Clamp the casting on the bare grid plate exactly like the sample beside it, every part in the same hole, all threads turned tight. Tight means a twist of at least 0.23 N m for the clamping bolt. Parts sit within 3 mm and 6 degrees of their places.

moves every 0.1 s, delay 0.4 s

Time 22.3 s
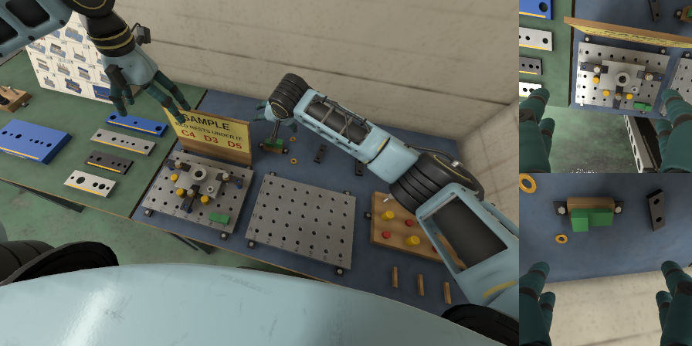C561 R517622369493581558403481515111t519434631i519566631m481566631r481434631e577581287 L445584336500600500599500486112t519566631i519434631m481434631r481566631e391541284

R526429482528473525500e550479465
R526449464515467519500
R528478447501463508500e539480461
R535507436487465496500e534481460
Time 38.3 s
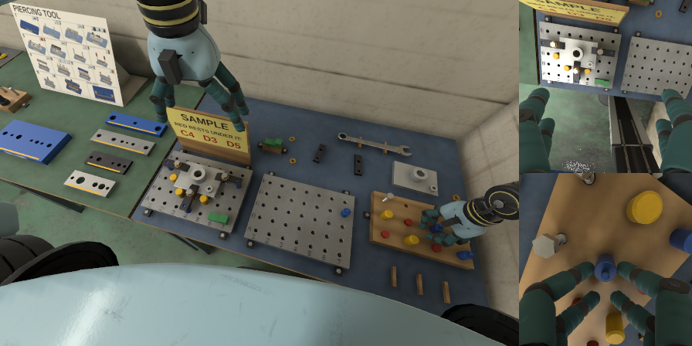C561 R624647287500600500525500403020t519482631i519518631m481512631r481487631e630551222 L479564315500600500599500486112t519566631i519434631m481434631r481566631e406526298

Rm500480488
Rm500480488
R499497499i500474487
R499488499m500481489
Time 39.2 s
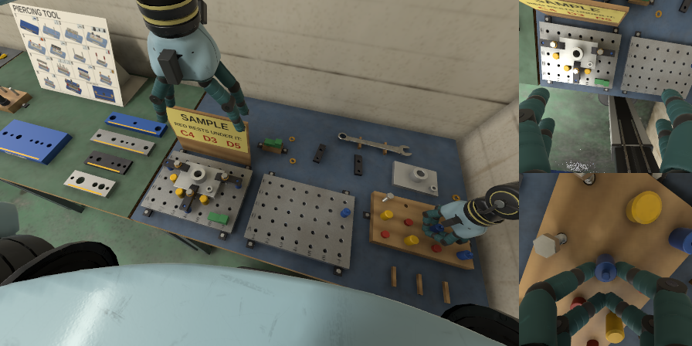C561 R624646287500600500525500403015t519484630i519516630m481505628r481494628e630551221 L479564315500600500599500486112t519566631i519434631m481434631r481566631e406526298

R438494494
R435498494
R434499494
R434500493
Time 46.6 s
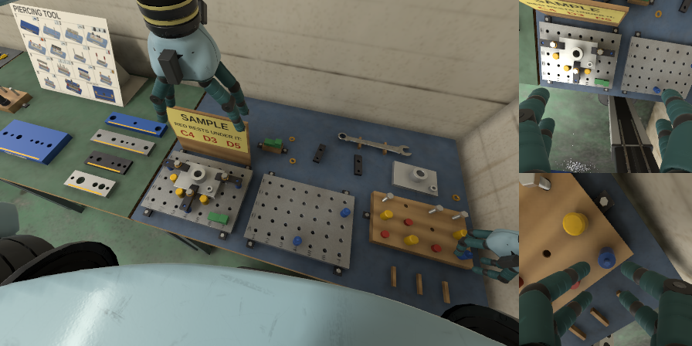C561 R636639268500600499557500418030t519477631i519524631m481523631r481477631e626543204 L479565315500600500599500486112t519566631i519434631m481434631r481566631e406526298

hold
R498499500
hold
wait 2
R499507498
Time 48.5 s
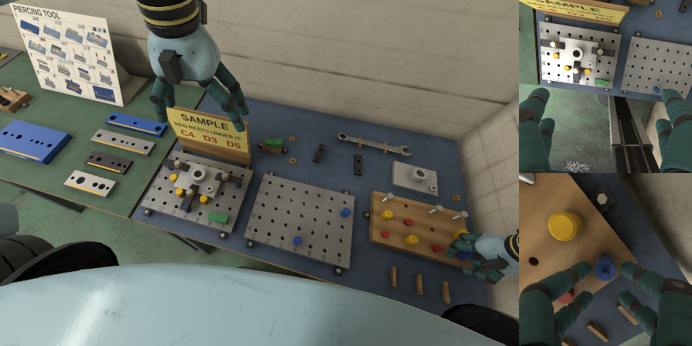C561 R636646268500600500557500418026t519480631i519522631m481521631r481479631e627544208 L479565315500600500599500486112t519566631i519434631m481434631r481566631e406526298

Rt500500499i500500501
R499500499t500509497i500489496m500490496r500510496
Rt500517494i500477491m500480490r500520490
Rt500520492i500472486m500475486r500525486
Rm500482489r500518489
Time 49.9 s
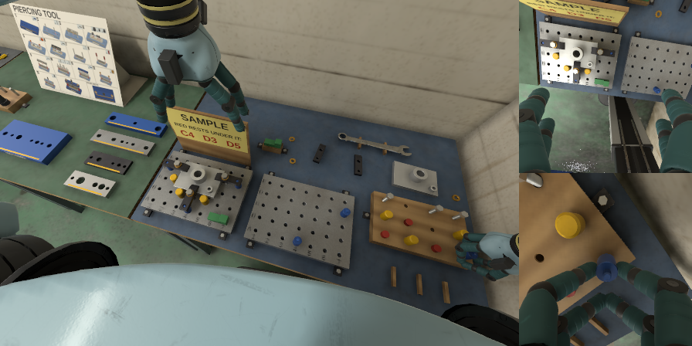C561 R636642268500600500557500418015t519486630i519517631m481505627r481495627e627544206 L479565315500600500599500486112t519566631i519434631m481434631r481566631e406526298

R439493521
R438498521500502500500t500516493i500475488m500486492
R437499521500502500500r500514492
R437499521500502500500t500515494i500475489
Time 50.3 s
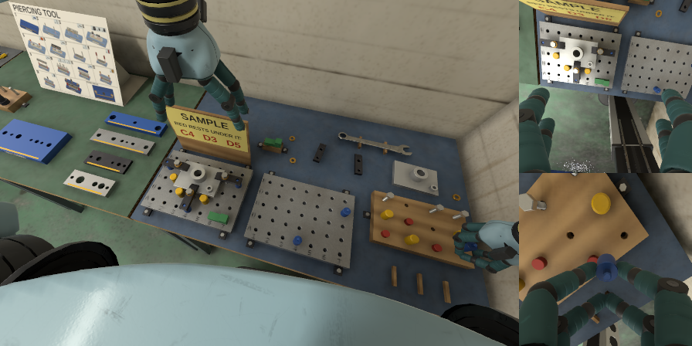C561 R625632272501600500556500417015t519486630i519517631m481505627r481494627e625543203 L479564315500600500599500486112t519566631i519434631m481434631r481566631e407526298

R437499521500502501500i500476489r500514493
R437499521500502501500
R437499520
R438499521500502500500m500487493r500513493e493521564
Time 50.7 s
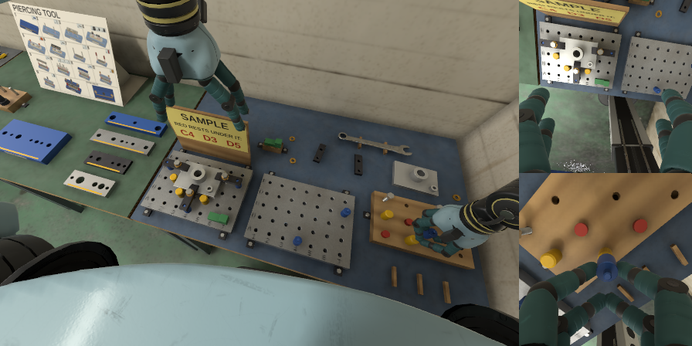C561 R603631280501600499554499416015t519486630i519518631m481505627r481494627e629546212 L479564315500600500599500486112t519566631i519434631m481434631r481566631e407526298

R438499521e486520567
R438499521500502500500e480519567
R437499520500502500500e473520565
R438498520t500514494i500477490m500488493e467518561
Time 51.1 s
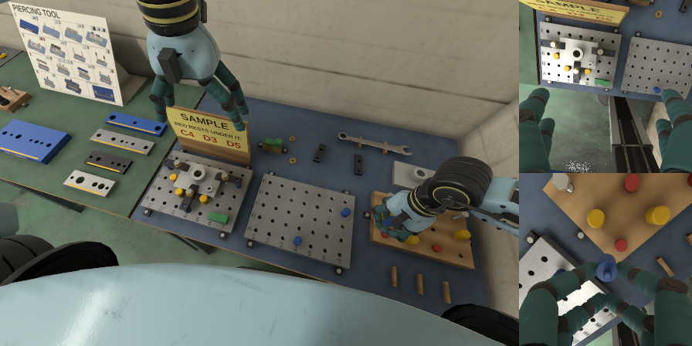C561 R580631287501600499552499415015t519486630i519518631m481505627r481494628e631554231 L479564315500600500599500486112t519566631i519434631m481434631r481566631e407526298

R438499520500502500500e461517558
R438499520e457515553
R438499520501502501500e452514548
R438499520501502501500e449511543
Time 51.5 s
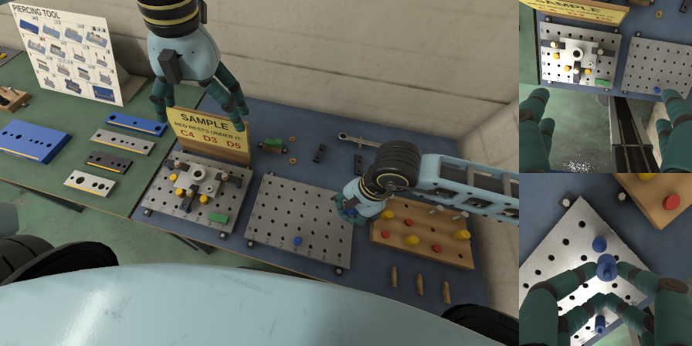C561 R558631295501600498550498413015t519486630i519518631m481505627r481494628e624562255 L479564315500600500599500486112t519566631i519434631m481434631r481566631e407526298

R438500521
R439501521500502501500
R440504520
R447512517501502501500
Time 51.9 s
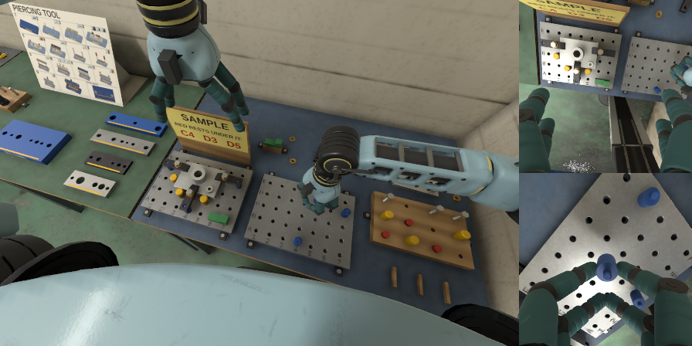C561 R536631303502600498548497412015t519486630i519518631m481505627r481494628e609567275 L479564314500600500599500486112t519566631i519434631m481434631r481566631e407526298

R457520514
R473524509
R487521505
R497514501
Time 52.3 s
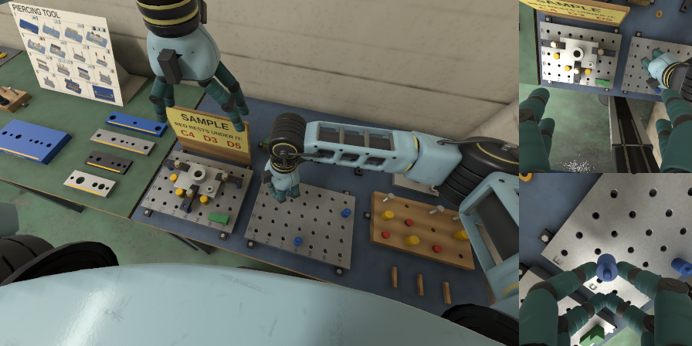C561 R514632310502600497546496411015t519486630i519518631m481505627r481494628e589571288 L479564314500600500599500486112t519566631i519434631m481434631r481566631e407526298

hold
hold
hold
hold
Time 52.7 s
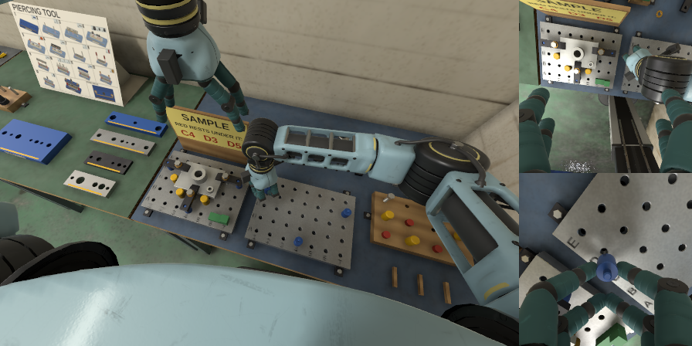C561 R505640313501600497545497411015t519486630i519518631m481505627r481494628e576574291 L479564314500600500599500486112t519566631i519434631m481434631r481566631e407526297

hold
hold
R503500499
hold
hold
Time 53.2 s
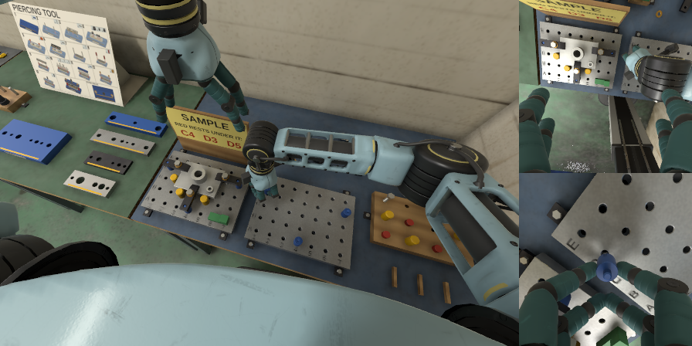C561 R505641314501600498545498411015t519486630i519518631m481505627r481494628e576575290 L479564314500600500599500486112t519566631i519434631m481434631r481566631e407526298

hold
hold
R501499499500500499500
R501500499
R500501500
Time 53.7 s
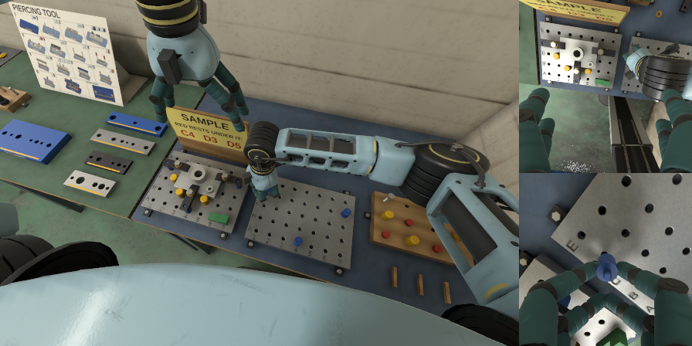C561 R505641314501600498545498411015t519486630i519518631m481505627r481494628e577575290 L479564314500600500599500486112t519566631i519434631m481434631r481566631e407526298

R500502500501500499500
R500503500
R500504499
R501505499
R501506499
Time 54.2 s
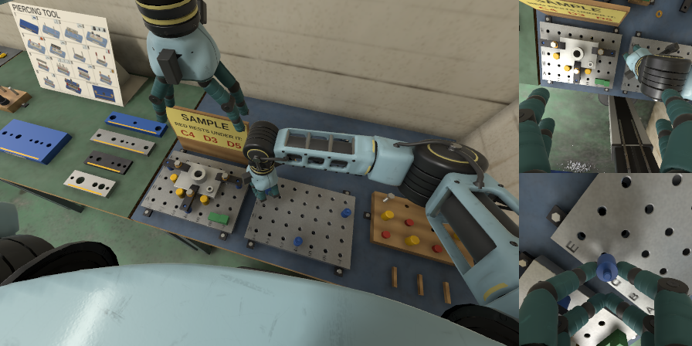C561 R505641314502600498545497411015t519486630i519518631m481505627r481494628e576575290 L479564314500600500599500486112t519566631i519434631m481434631r481566631e407526298

R501506499
R500506498
R500506498
R501506498
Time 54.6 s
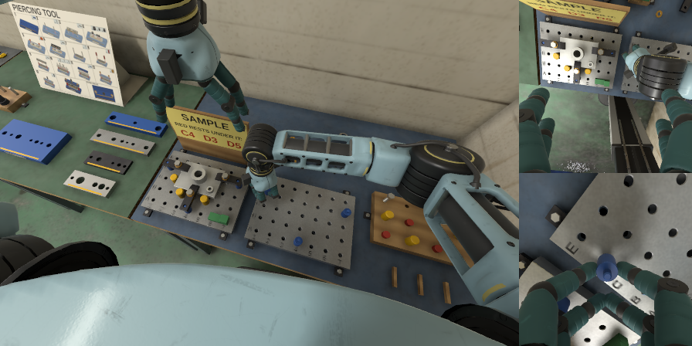C561 R505643314502600499545498411015t519486630i519518631m481505627r481494628e575576290 L479564314500600500599500486112t519566631i519434631m481434631r481566631e407526298

R501505499
R501503499
hold
hold
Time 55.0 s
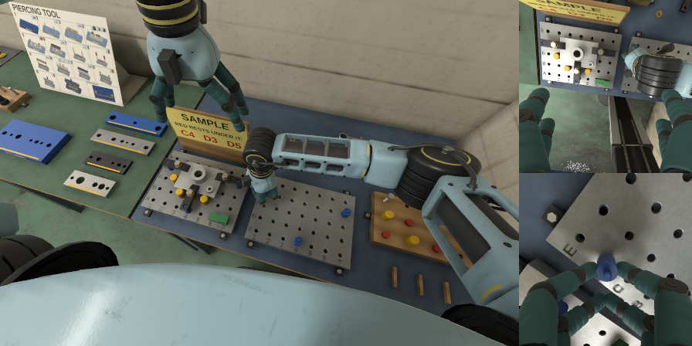C561 R505646314502600499545498411015t519486630i519518631m481505627r481494628e575577290 L479564314500600500599500486112t519566631i519434631m481434631r481566631e407526297

Rt500512495i500481492m500490494r500510494
Rt500505498i500492497m500496498r500504498
Rt500499500i500501500m500501500r500499500
Rt500497500i500503500m500503500r500497500
Rt500495500i500505500m500505500r500495500
Rt500493500i500507500m500511502r500489502
R501500499i500504500m500512502r500488502
Rt500497501i500500501m500511503r500490503
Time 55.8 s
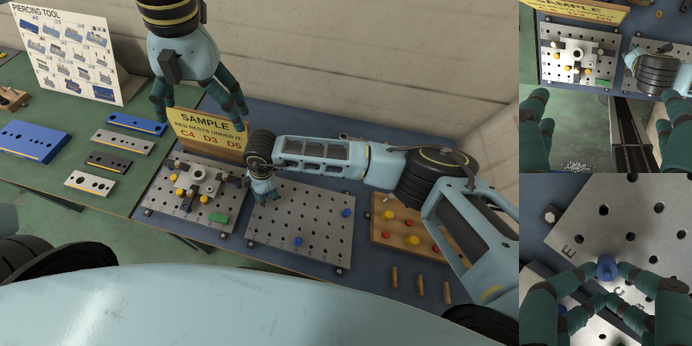C561 R505647314502600499545498411018t519484630i519519631m481507628r481493628e575577290 L479564314500600500599500486112t519566631i519434631m481434631r481566631e407526298

R501499499i500498500r500493502
R501491499
R502481498m500502501
R512473497
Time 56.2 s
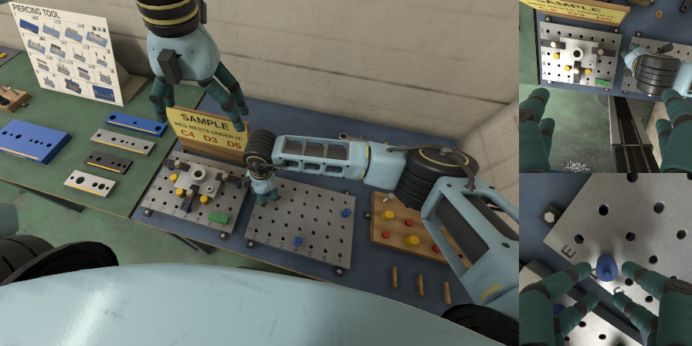C561 R505647314502600499545498411031t519477631i519525631m481517629r481483629e575577290 L479564314500600500599500486112t519566631i519434631m481434631r481566631e407526298

R525472494m500501500
R542479492r500499500
R555487489500500499500
R564494488
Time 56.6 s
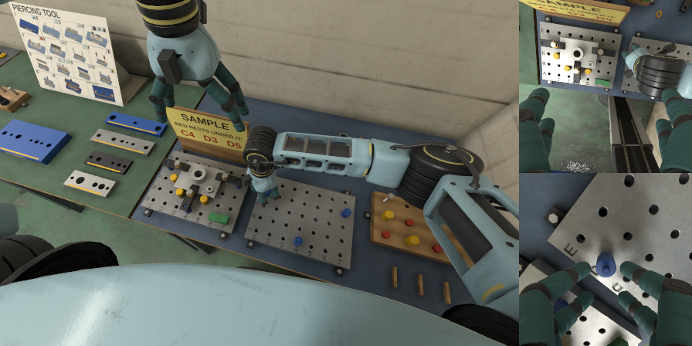C561 R506643314502600499545498411029t519477631i519523631m481522631r481478631e576576290 L479564314500600500599500486112t519566631i519434631m481434631r481566631e407526298

R566497487501500499500
R567499487
R566500487500500498500
R566500487
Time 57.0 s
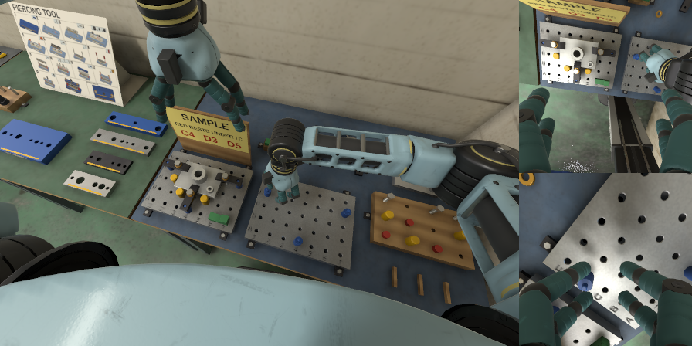C561 R521636311502600500545499411029t519477631i519523631m481522631r481478631e589572287 L479564314500600500599500486112t519566631i519434631m481434631r481566631e407526298

R566500487
R566500487500500499500
R566500487
R566500487501500499500
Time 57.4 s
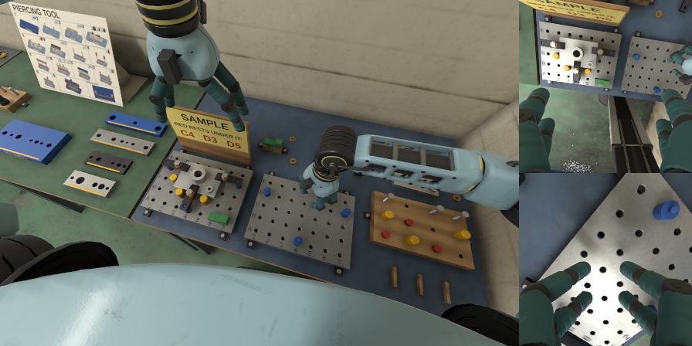C561 R544636307503600501545500411029t519477631i519523631m481522631r481477631e608568276 L479564314500600500599500486112t519566631i519434631m481434631r481566631e407526298

R565499487
R565499487500500498500
R565499487500500498500
R565500487
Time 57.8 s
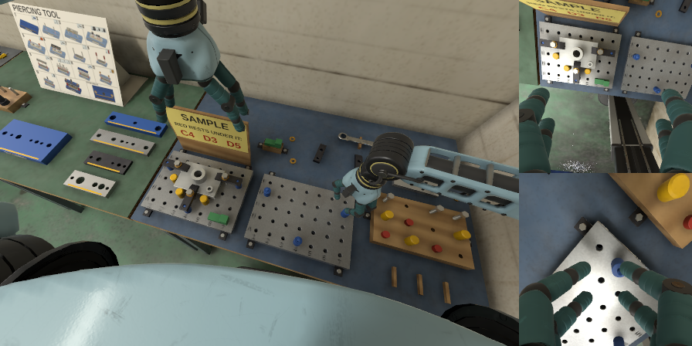C561 R568636303504600501545500411029t519477631i519523631m481522631r481477631e622563259 L479564314500600500599500486112t519566631i519434631m481434631r481566631e407526298

R564501488501501498500
R560507488
R553512490
R537517492
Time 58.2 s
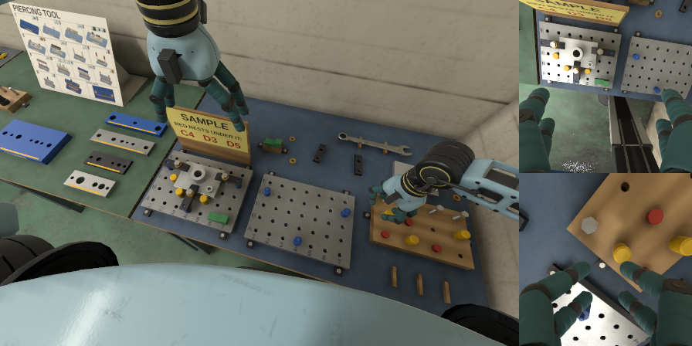C561 R591636299505600502545500411029t519477631i519523631m481522631r481477631e629557240 L479564315500600500599500486112t519566631i519434631m481434631r481566631e406526298

R521518495
R509513497
hold
hold
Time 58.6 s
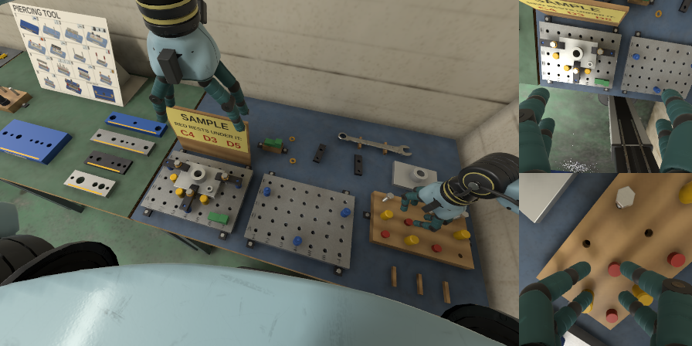C561 R612639296505600503544500410029t519477631i519523631m481522631r481477631e631553228 L479564315500600500599500486112t519566631i519434631m481434631r481566631e406526298

hold
hold
hold
R498499500
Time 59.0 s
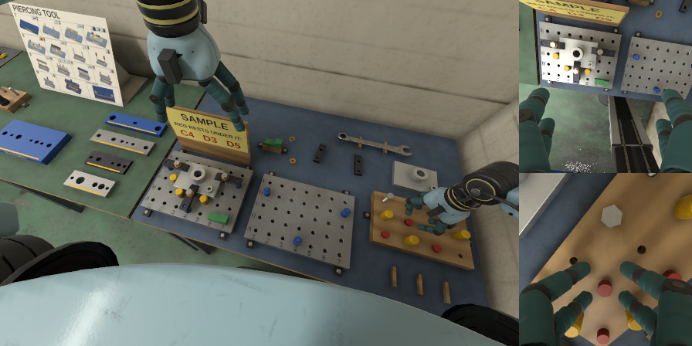C561 R616643295506600502544500410029t519477631i519523631m481522631r481477631e631553227 L479564315500600500599500486112t519566631i519434631m481434631r481566631e406526298

R497499500
hold
hold
hold
R499505499
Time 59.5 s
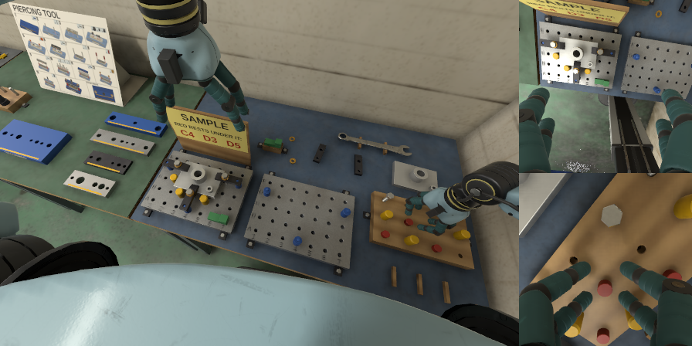C561 R616643295506600503544500410029t519477631i519523631m481522631r481477631e631553228 L479564315500600500599500486112t519566631i519434631m481434631r481566631e406526298

R500511499
R500514499
R499513499501499500500
R499508499
hold
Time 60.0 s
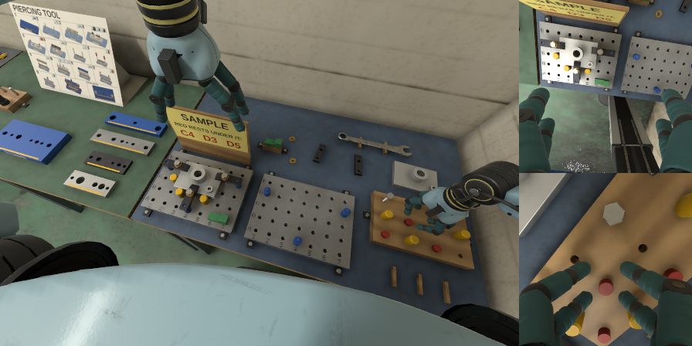C561 R616643295506600503544500410029t519477631i519523631m481522631r481477631e631554228 L479564315500600500599500486112t519566631i519434631m481434631r481566631e407526298

hold
Rt500506500i500495500m500495500r500505500
R499500499
Rt500506500i500495500
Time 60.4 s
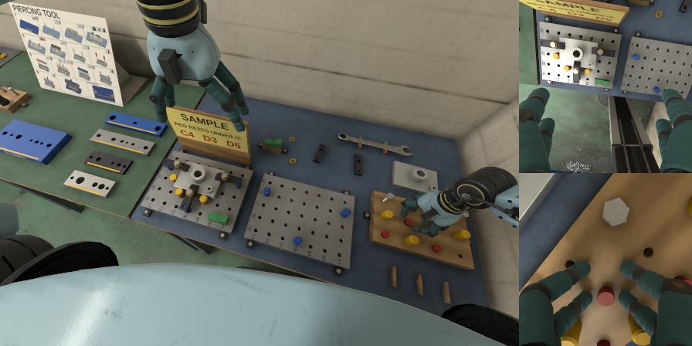C561 R616648295506600503545500411029t519477631i519523631m481522631r481477631e631555229 L479564315500600500599500486112t519566631i519434631m481434631r481566631e406526298

R499500499t500505500i500495500m500495500r500505500
Rt500501500i500498500m500498500r500502500
Rt500505498i500493498m500493498r500507498
Rt500509496i500487495m500486495r500514495
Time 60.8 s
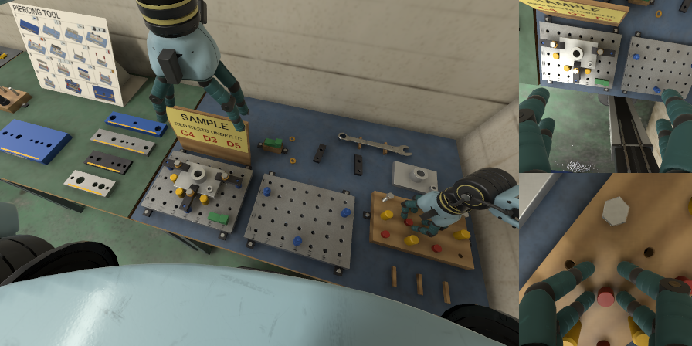C561 R616648295506600503545500411020t519482631i519519631m481519631r481481631e631555230 L479564315500600500599500486112t519566631i519434631m481434631r481566631e407526298

Rt500511495i500484493m500483493r500517493
Rt500507497i500489495m500485494r500515494
Rt500493503i500507504m500498501r500501501
Ri500509504
Rt500494503r500502501
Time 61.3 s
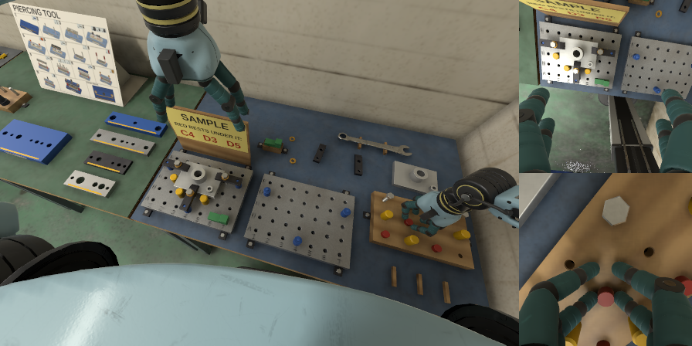C561 R616648295506600503545500411007t519488630i519512630m481516631r481484631e631555230 L479564315500600500599500486112t519566631i519434631m481434631r481566631e407526298

Rm500497500
Rm500496500
R500499499m500496499r500504499
R500491499
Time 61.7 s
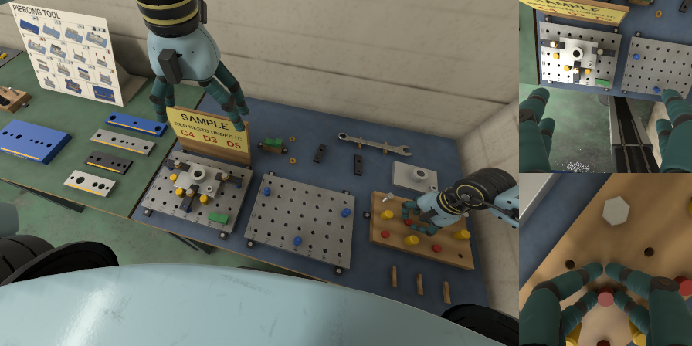C561 R616648295506600503545500411005t519488630i519510629m481516631r481484631e631555229 L479564315500600500599500486112t519566631i519434631m481434631r481566631e407526298

R499480499m500495499r500505499
R494470500r500505498
R487467502m500494498r500506498
R471470505
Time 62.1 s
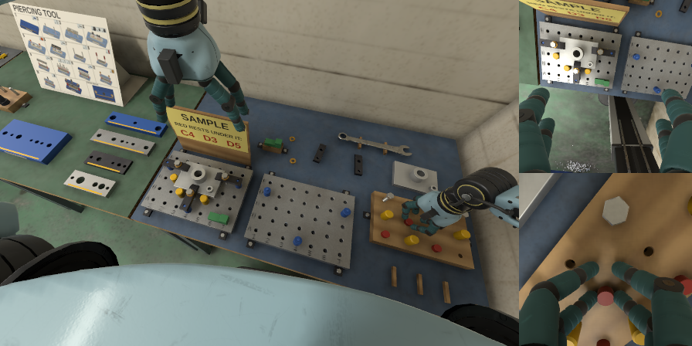C561 R616648295506600503545500411012t519486631i519514631m481516632r481483632e631555229 L479564315500600500599500486112t519566631i519434631m481434631r481566631e407526298

R456476508r500506498
R444485510m500493497r500507497e499507529
R440493511e497508538
R438497511e494510544
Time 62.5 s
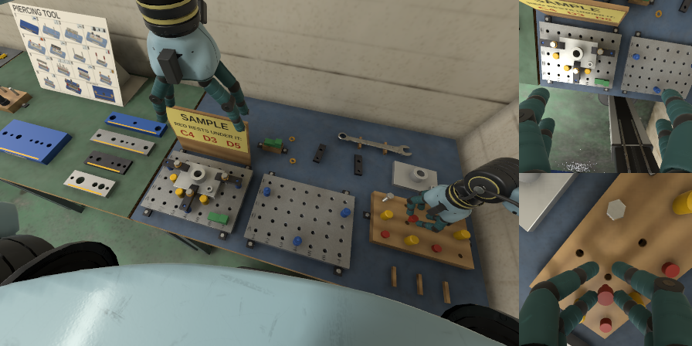C561 R613638296506600504545501411012t519486631i519514631m481516632r481484632e631552227 L479564315500600500599500486112t519566631i519434631m481434631r481566631e406526298

R438499510r500508497e490513547
R438499510m500492497e486517548
R437500511e481517551
R437502511r500508497
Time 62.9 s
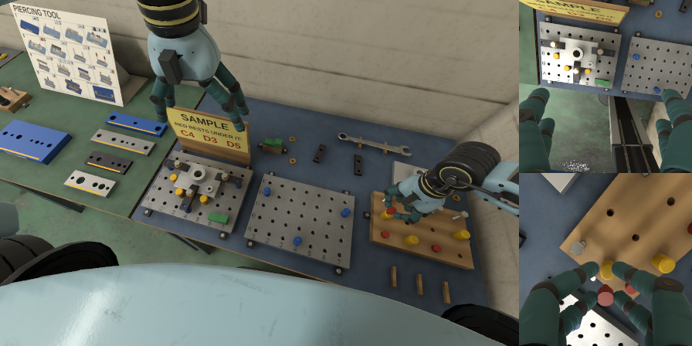C561 R594633299506600503545500411012t519486631i519514631m481516632r481484632e630554234 L479565315500600500599500486112t519566631i519434631m481434631r481566631e407526298

R439506511m500491497r500509497
R447514509
R457521506m500491496
R473523503r500510497
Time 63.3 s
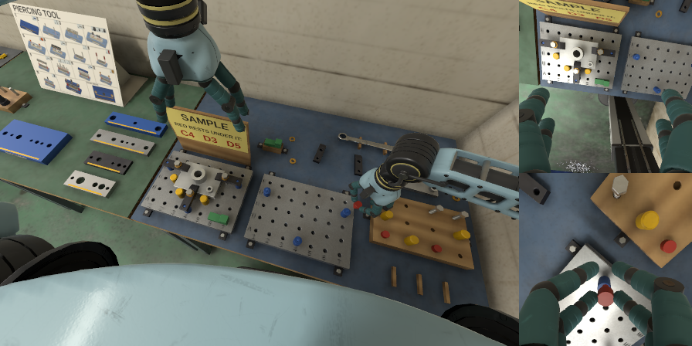C561 R572633303507600503545500411012t519486631i519514631m481516632r481484631e626560252 L479564315500600500599500486112t519566631i519434631m481434631r481566631e407526298

R487520501m500490496
R496513500
hold
Rr500511496
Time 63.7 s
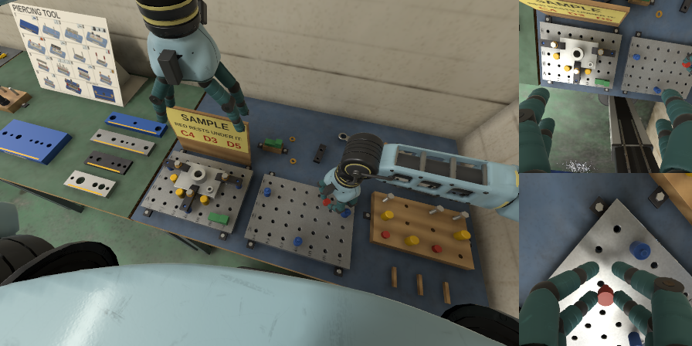C561 R554639306507600503545499411012t519486631i519514631m481516631r481484631e616567267 L479565314500600500599500486112t519566631i519434631m481434631r481566631e407526298

Rm500489496
hold
Rr500512496
hold
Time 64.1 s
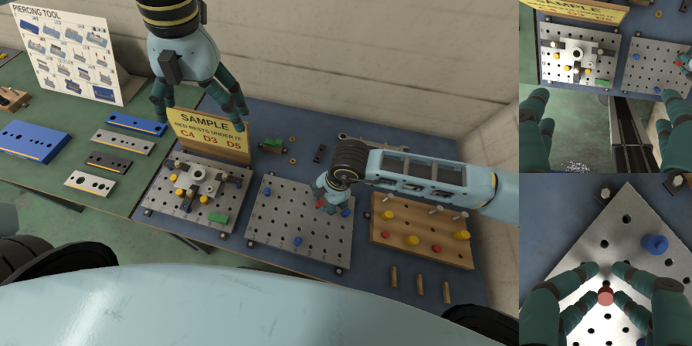C561 R551643307506600503545500411012t519486631i519514631m481516631r481484632e613570270 L479564314500600500599500486112t519566631i519434631m481434631r481566631e407526298

R501499498m500488497
Rm500488496
R501500498r500512495
Rm500487495r500513495
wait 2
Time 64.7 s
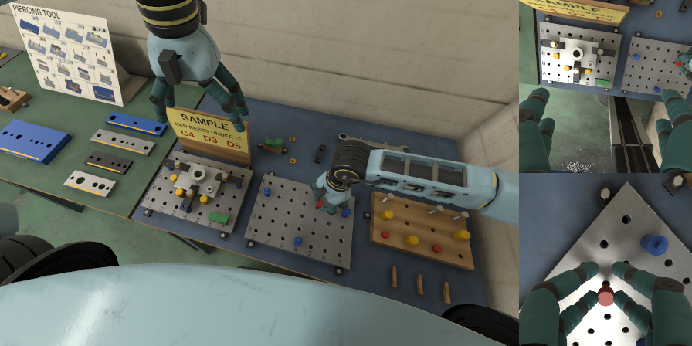C561 R552643307506600503545500411012t519486631i519514631m481516631r481485631e613570270 L479565314500600500599500486112t519566631i519434631m481434631r481566631e407526298

Rm500486495
R499501499500500499500
R498502499500500498500r500514495
R498504499
R499505499m500485495
R499506499m500485494
R500506499r500514494
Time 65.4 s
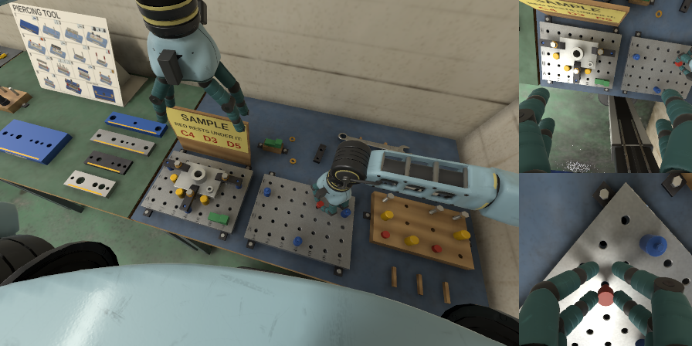C561 R552644307506600503545500411012t519486631i519514631m481516632r481485631e613570269 L479565314500600500599500486112t519566631i519434631m481434631r481566631e407526298

R500506500r500515494
R500506500m500485494
R500506499
R500505499
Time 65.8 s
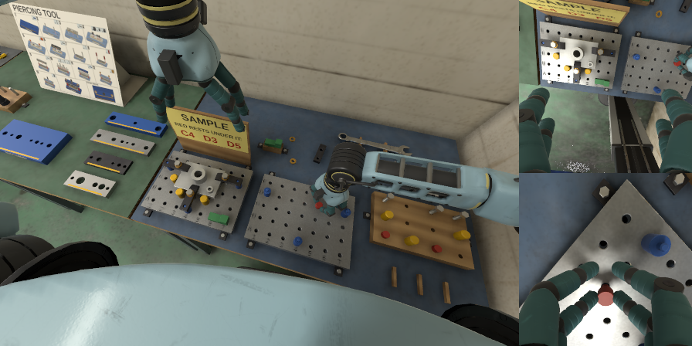C561 R551646307508600503545499411012t519486631i519514631m481515632r481485632e612571270 L479565314500600500599500486112t519566631i519434631m481434631r481566631e407526298

R500504499r500516494
Rm500484493r500516493
hold
hold
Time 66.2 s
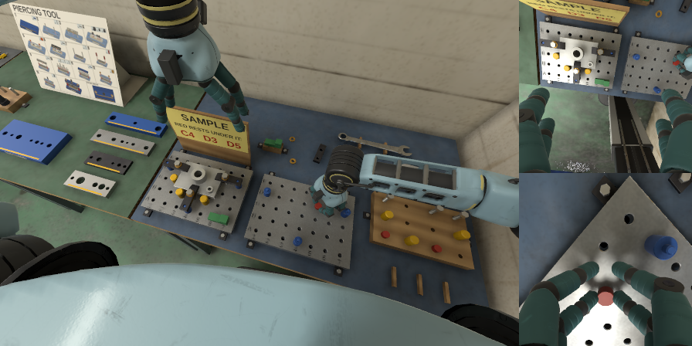C561 R551648307508600503545499411012t519486631i519514631m481515632r481485632e612572270 L479565314500600500599500486112t519566631i519434631m481434631r481566631e407526298

Rt500492500i500508501m500493495r500507495
Ri500508500m500494495r500506495
Rt500493500m500495495r500504496
Rm500496496r500503497
Rm500497498r500502498
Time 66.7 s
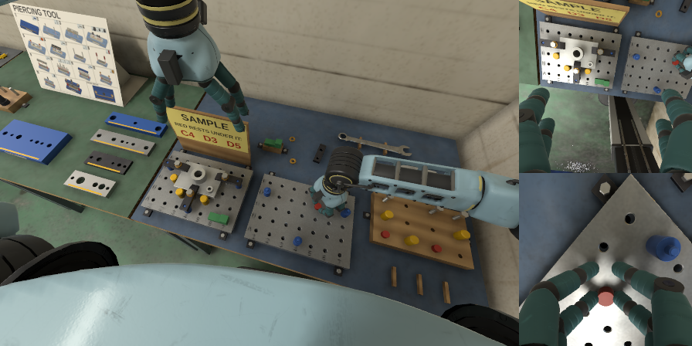C561 R551649307508600503545500411012t519486631i519514631m481515631r481485631e612572270 L479565315500600500599500486112t519566631i519434631m481434631r481566631e407526298

Rm500498499r500501499
R500494499m500499500r500500499
R500484499m500500501r500499500
R507474496m500501501r500499501
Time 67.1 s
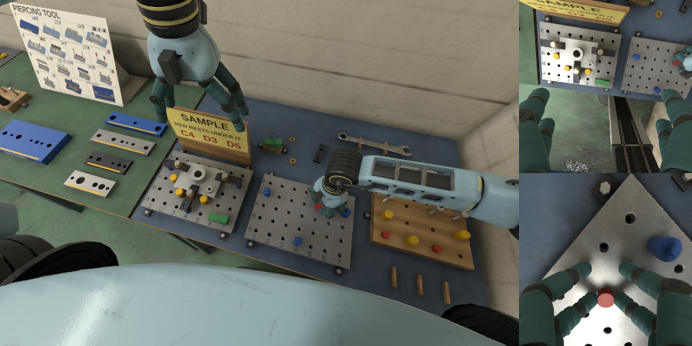C561 R551649307508600503545499411027t519478631i519522631m481516629r481484629e612572270 L479565314500600500599500486112t519566631i519434631m481434631r481566631e407526298

R518467492m500502501r500498501
R532470486m500504501r500497502
R545479481m500505502r500496502
R554488478
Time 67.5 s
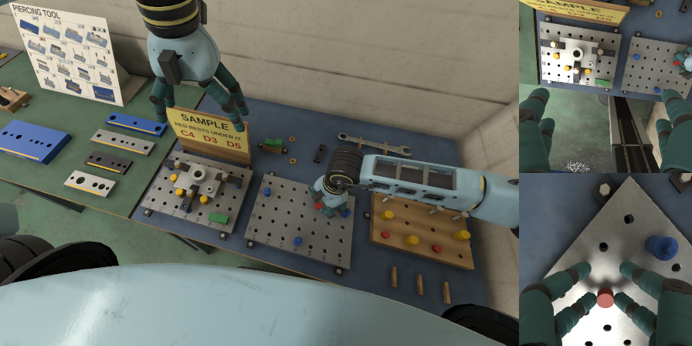C561 R552647307508600503545499411028t519478631i519522631m481517629r481482628e612571270 L479565314500600500599500486112t519566631i519434631m481434631r481566631e407526298

R558495476
R558499476
R557500476
R557499477499500500500
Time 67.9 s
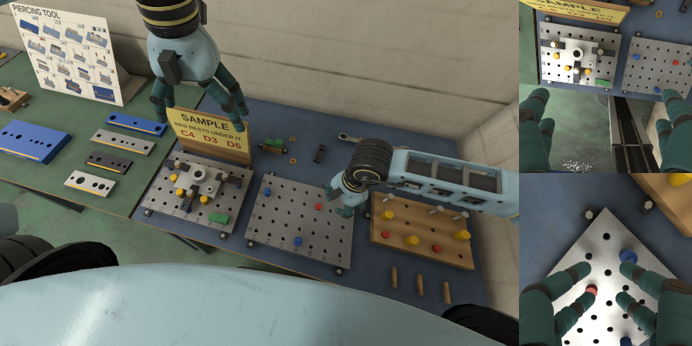C561 R561637303508600504545500411028t519478631i519522631m481520630r481480630e621565261 L479565314500600500599500486112t519566631i519434631m481434631r481566631e407526298

R557499477
R557499477
R558500476500501500500
R558500477
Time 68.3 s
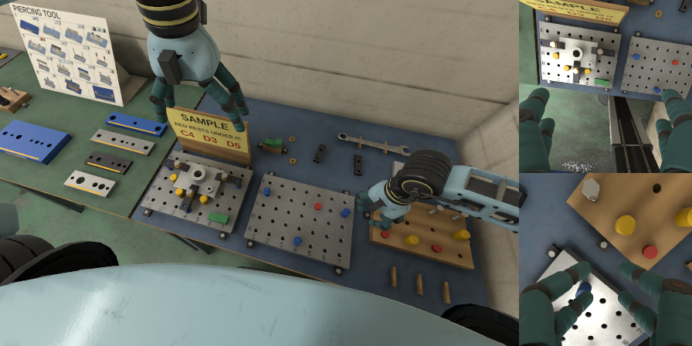C561 R582636295507600504545500411028t519478631i519522631m481522631r481478631e629558241 L479564315500600500599500486112t519566631i519434631m481434631r481566631e406526298

R557501477e495486463
R554504478e495492470
R548510480
R537515484
